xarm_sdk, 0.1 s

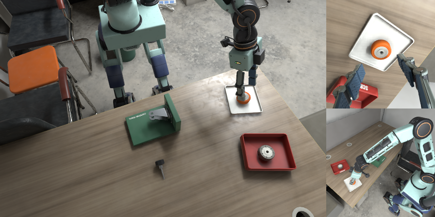R 478 366 83, 29 21 -93, -61 80 -1, 72. Base. Camera 798 1 693, -47 8 -88, 25 97 -5
arm.set_servo_cartesian([478.2, 365.9, 83.1, -179.6, 21.2, -142.6])
arm.set_gripper_position(442)
base.move(0.0, 0.0, 0.0)

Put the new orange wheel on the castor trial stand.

arm.set_servo_cartesian([466.6, 367.0, 79.1, -179.9, 20.6, -142.5])
base.move(-0.1, -0.1, 0.0)
